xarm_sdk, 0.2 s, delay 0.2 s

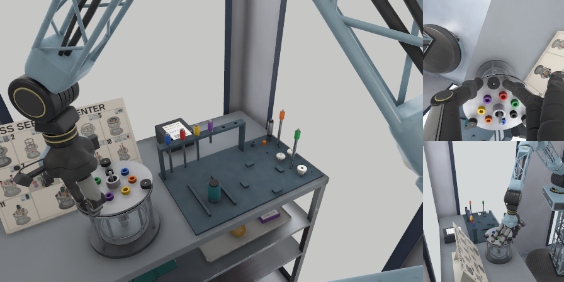R 504 504 197, 2 2 -100, 75 66 3, 40, tips 0 -34 175, 30 119 162, 0 29 178, -30 119 162. Camera 2 285 690, 81 -12 -58, -16 -99 -1
arm.set_servo_cartesian([504.3, 503.6, 196.9, 178.2, -0.2, 131.2])
arm.set_gripper_position(225)
arm.move_thumb(0.0, -34.1, 175.1)
arm.move_index(30.3, 119.1, 161.9)
arm.move_middle(0.0, 29.5, 177.5)
arm.move_ring(-30.3, 118.6, 161.9)

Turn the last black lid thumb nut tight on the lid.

arm.set_servo_cartesian([504.3, 502.8, 200.2, 178.1, -0.2, 164.0])
arm.set_gripper_position(228)
arm.move_thumb(0.0, -33.5, 176.3)
arm.move_index(30.3, 124.4, 157.4)
arm.move_middle(0.0, 29.8, 177.5)
arm.move_ring(-30.3, 124.3, 157.6)
